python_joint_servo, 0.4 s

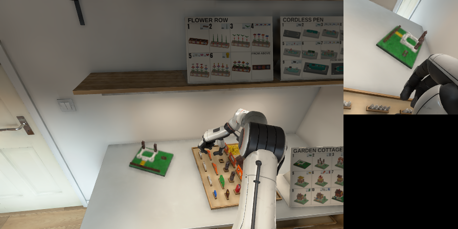R joints 24 49 70 12 87 -133, 675 -140 107, -9 1 -100, 34 94 -2, 15, tips 24 41 154, 24 92 157, 9 62 105, -14 57 94, -30 56 84. Torso joints 536. Base. Camera 31 148 824, 84 -7 -54, -9 -100 0
arm.servo_j([0.425, 0.848, 1.224, 0.208, 1.520, -2.319])
arm.gripper.move(0.015)
arm.move_thumb(0.024, 0.041, 0.154)
arm.move_index(0.024, 0.092, 0.157)
arm.move_middle(0.009, 0.062, 0.105)
arm.move_ring(-0.014, 0.057, 0.094)
arm.move_little(-0.030, 0.056, 0.084)
torso.move(0.536)
base.move(0.000, 0.000, 0.000)

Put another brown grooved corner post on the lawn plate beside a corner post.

arm.servo_j([0.514, 0.916, 1.108, 0.032, 1.760, -2.706])
arm.move_little(-0.030, 0.056, 0.085)
